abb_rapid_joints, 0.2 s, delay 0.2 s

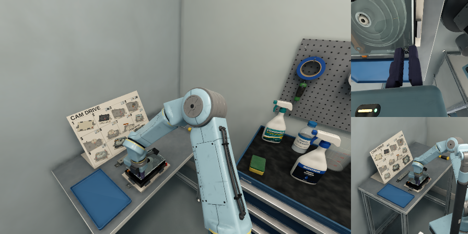R joints 16 40 44 112 -53 51 -92, 517 120 72, 0 0 -100, -78 -63 0, 10. Torso joints 523. Base. Camera 23 151 682, 79 -31 -53, -37 -93 0
MoveAbsJ [16.5,40.4,43.7,111.5,-53.4,51.4,-92.0], vmax, fine, tool0;
g_MoveTo 9.6;
Set_torso [523.0];
Set_base [0.0,0.0,0.0];

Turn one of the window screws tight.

MoveAbsJ [8.3,36.9,32.3,111.4,-42.1,46.6,-46.5], vmax, fine, tool0;
g_MoveTo 0.0;
Set_base [-0.2,0.0,0.0];
